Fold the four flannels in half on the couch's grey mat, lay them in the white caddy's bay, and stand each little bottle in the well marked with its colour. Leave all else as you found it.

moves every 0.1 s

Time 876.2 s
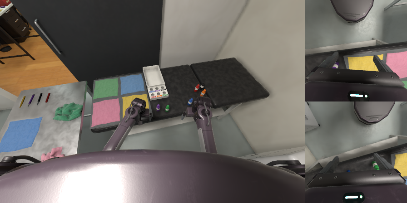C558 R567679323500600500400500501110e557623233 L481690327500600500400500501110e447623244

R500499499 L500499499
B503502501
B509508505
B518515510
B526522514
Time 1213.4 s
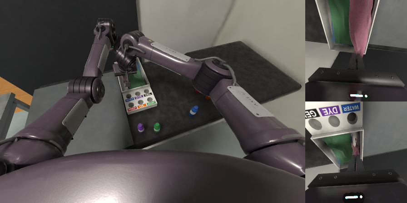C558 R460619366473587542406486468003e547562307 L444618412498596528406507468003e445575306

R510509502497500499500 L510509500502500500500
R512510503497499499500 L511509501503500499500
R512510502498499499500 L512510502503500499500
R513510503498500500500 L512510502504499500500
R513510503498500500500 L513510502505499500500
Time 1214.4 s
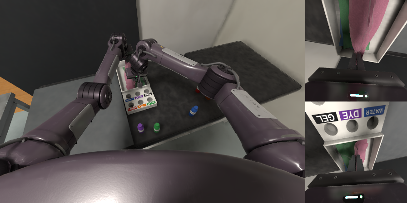C558 R472631370474590535406486468003e553566307 L456631417499591541406513468003e450580303

R513511503 L512511502505499499500
R513512503499500500500 L512511502505499499500
R513512503499500500500 L512511501505499499500
R512511503499499499500 L512511501505500500500
R512511503 L512510502505500500500
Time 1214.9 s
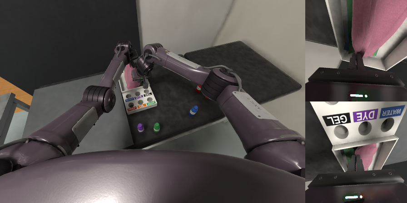C558 R479638373475591532406486467003e556569306 L463638419500587549407518468003e453583301

R512510502499500500500 L511510502504499499500
R510508501 L508507500503499499500
R506505501 L505504499503500499500
R503502499
L501499497
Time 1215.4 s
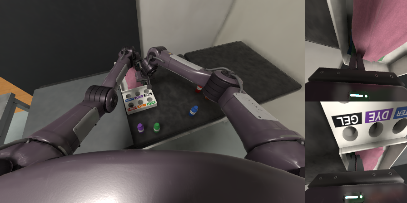C558 R483642374475592531406486468003e558570306 L467643420501585553408521468003e455582301

hold
L500498497
hold
hold
R500499499 L499498497
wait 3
R501499499500500500504 L500498497500500500504
hold
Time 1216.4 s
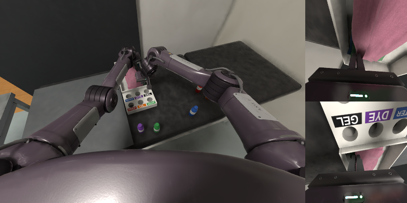C558 R483643374475592531406486468003e558570306 L467643420501585553408521468003e455582302

R501499498500500500507 L500498497500500500507
R501499498 L501498497
hold
hold
R501499499500500500508 L500498497500500501508
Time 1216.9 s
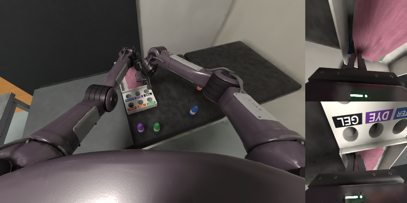C558 R483643374475592531406486467009e558570306 L467642421501585553408521468009e455582302

hold
R501499499
L500499496
R501499499500500500504 L501498497500500500504
R502498500500500499500 L501497497
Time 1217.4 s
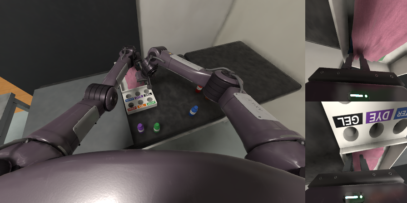C558 R483643374475592531406486468021e559570306 L468642421500585553407520468021e455580302

R503495500e497494502 L501495497500500501500
R502494499501500499500e498494502 L502493497
R502491499502500499500 L502489497499500501500
R502488499502500499500 L501487496498500501500
R501485498503501500500 L499485496497501500500
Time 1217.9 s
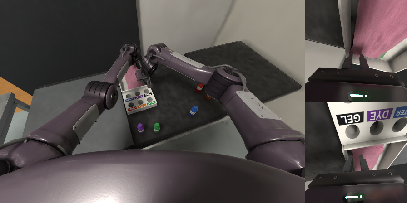C558 R485639375477592533406489467021e560568306 L468639421499586551407518467021e456578303

R498484496503501500500 L497483496496501500500
R497483494503500500500 L495481495496501500500
R496482492503500501500 L494481494496501500500
R496484493503500501500 L494483494496500500500
R497488494502500501500 L495487495497500500500
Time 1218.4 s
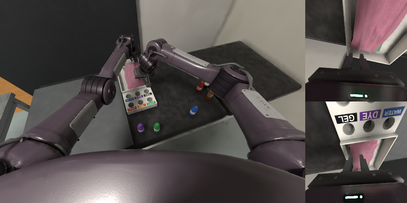C558 R483630372477589539406489467021e563566307 L466629420500589545407516468021e455574305

R499493496 L497493495
R500497498501500500500
hold
L500498496500500500500
hold
hold
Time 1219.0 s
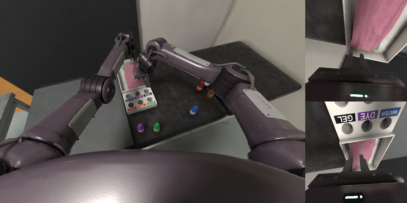C558 R482628371476589540406490467021e564566307 L465628420500590543407515468021e455573306

R500499499
hold
R500496499e498495501 L500495497e500489503
R500490499e498489501 L500489497e500483503
R501483498e498484500 L500483496e500478502
R501479498e498481500 L500479495e499475502
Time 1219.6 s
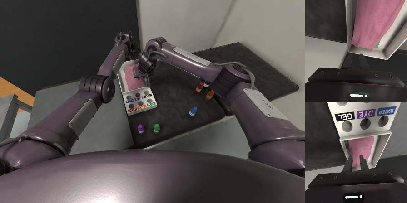C558 R482628371476589540406490467021e564567307 L466628420500590543407515468021e455574306

R500475499e497478500 L500474495e499474502
R500473499e497476501 L499472496e500473502
R500474499e498477501 L499474496e500472502
R501478498e498479500 L500477496e500472502
R501478498e498478500 L500477496e500472503
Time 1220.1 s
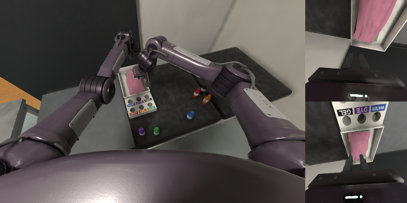C558 R482627371476589540406490467021e564566307 L465627420500590543407515468021e455575305

R501478499e497478500 L500477497e500471503
R500479499e497480500 L500478496e500472503
R500479498e497480500 L499477496e500473502
R500478498e498479500 L500477496e500472502
R501477499e498478500 L500477496e500472503
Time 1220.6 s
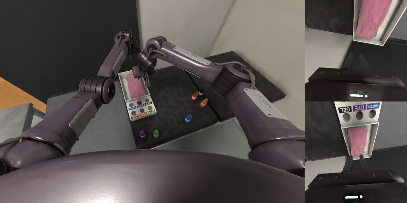C558 R482627371476589540406490467021e564566307 L465627420500590543407515468021e455575305

R501478499e497479500 L500478496e500472503
R500480499e497479500 L500479496e500472503
R500483498e497480500 L500481496e500471503
R500487499e498484500 L499486496e500474503
R501493499 L500493496
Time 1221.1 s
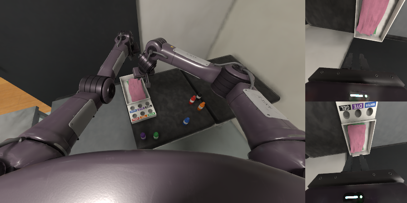C558 R482628371476589540406490467021e564566307 L465628420500590543407515468021e455573305

hold
hold
hold
hold
R504499496500501500500 L497498492500501500503
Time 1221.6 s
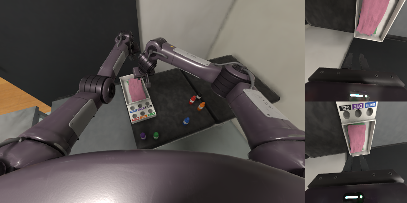C558 R482628371476589540406490467021e564566306 L465628420500590543407515468021e455573305

R509500494499501499503 L493500488500501500505
R515502490499502499500 L488503482500502501500
R522504487499502498506 L485503477500503502510
R530506483499503497500 L480505471499503502500
R535507480498504497504 L476506467499504502506
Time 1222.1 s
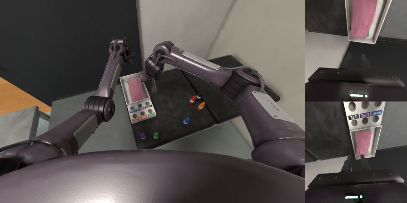C558 R494631364482590539404493472031e572568305 L457631408500591542405513472037e451591296

R539509477497504496500 L473507463499505502500
R541509476498504496503e529502490 L472508462500506503505
R541509476498504496500e531495490 L471508462500506503500
R541510476497504496503e530491490 L471509462499505502507
R541511475497504497500e528495487 L471510462499505502500
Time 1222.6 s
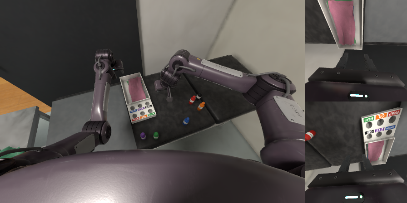C558 R517637352491593536402498480037e590567299 L441636388500591542402508483049e445609279

R539513475497504498504e529498484 L472511462499506502506
R538514474497504498500e529499482 L473511462500506503500
R537515474497503499503e528501479 L473511462500506503507
R535515474497503499500e526502478 L472511462500506502500
R535516474497504499503e524502477 L472512463500506502507
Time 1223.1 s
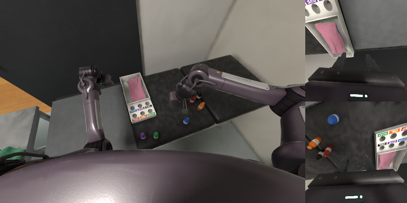C558 R538645338496595531401500487047e606567288 L425642367501591542400504495069e446618262

R534517474497504499500e525501475 L473513464500506502500
R531515476497503500500 L475511466500505502500
R518509485 L485506479500503501500
L495502493
R500500499 L498500500500500500505
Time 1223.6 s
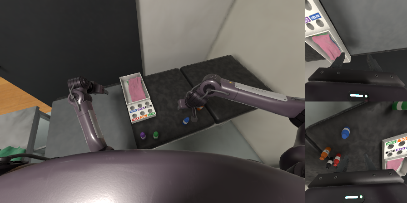C558 R548651330497596528400499490047e615567278 L416646356502591542400502501074e452620254

R508506493499501499503 L491504490500501501500
R519514484498502499500 L483508477500504501500
R516511485 L486505479e507499501
R507503493 L495501490e498499505
R500500499 L499500498500500500500e493500505
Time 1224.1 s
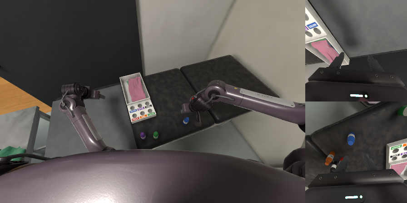C558 R554655326498596527400500492050e618567273 L411649349503591542400501505074e455620254

Le492500505
hold
R501501497 L498500497500501500504e495499505
R508509492500501500500 L492503488500502500500e500499505
R512515488 L487506482500503500500e506499503
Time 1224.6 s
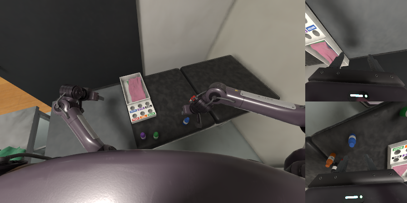C558 R556658323498597526400500493050e620567271 L409650346503591542400500507074e454620255

R508510492 L492504487e503499503
R502502497500500500500 Le496500504
R500500500
R502505498 L495502495500501500500
R505510494 L493503489
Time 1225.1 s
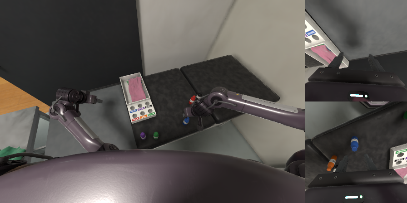C558 R559662321498597526400500493050e621568268 L407652343504591542400500509078e455619256

R505509493 L494502489500501500500e500499504
R503506495 L496501493500501500500e496499505
R501503498 L497501496
hold
R500499499
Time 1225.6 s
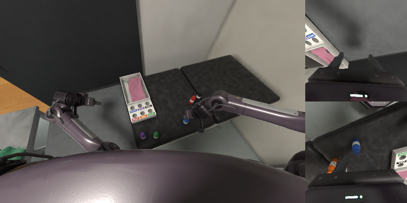C558 R560664320498597526400500493050e622568267 L405652340504591542401500510078e456619258

hold
hold
hold
L499499500
R498499500 L499500501
hold
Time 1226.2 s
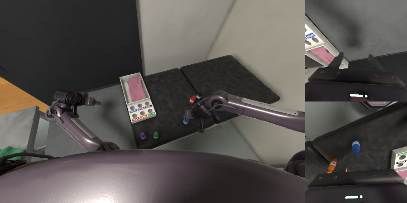C558 R559664320498597526400500493050e621568267 L405653341504591542400500510078e455619258

hold
hold
R500504499 L500499499
R499508499
R498514499
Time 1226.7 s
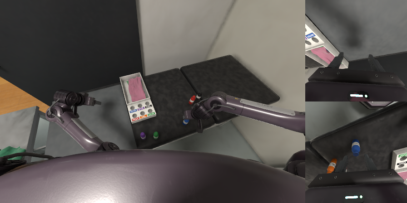C558 R559667321498597526400500493050e621569267 L405653341504591542400500510078e455619258

R498518499
R499518499
R499517499
R500516499
R500514499
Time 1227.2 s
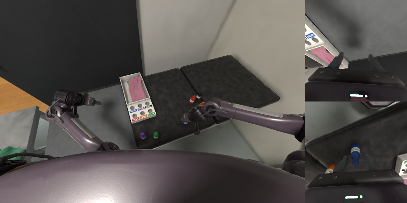C558 R559677320498597526400500493050e619573268 L405653341504591542400500510078e455619258

R499509499e496502505
R500505499
R500502499
hold
hold
R500499499500500500497
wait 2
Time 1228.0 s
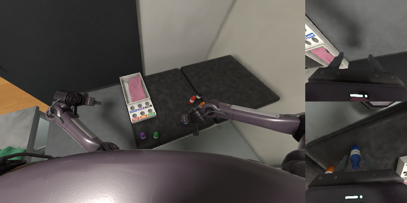C558 R559679320498597526400500493050e618574269 L405653341504591542400500510078e455619258

hold
hold
R499500500500500500497
hold
R500499499500500500497
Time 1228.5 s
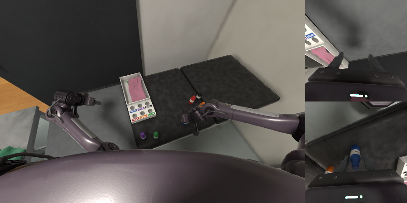C558 R559680321498597526400500493044e618574269 L405653341504591542400500510078e455619258

hold
R500499499500500500497
hold
R500500499500500500497
hold
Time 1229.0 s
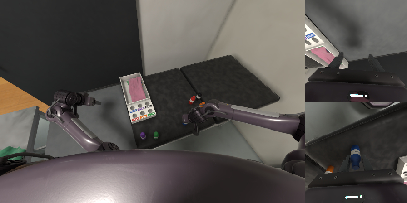C558 R559680320498597526400500493035e618574269 L405653341504591542400500510078e455619258

R499499499500500500497
hold
R499499500501500500497
hold
R500499499500500500497
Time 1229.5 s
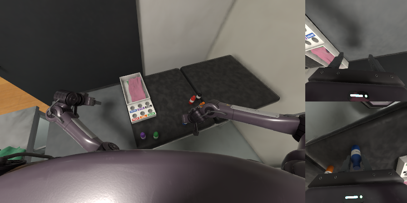C558 R559679321498596526400500493031e618574269 L405653341504591542400500510078e455619258

hold
R500499499
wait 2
R500498499
R500495499
R499491500
R497488500
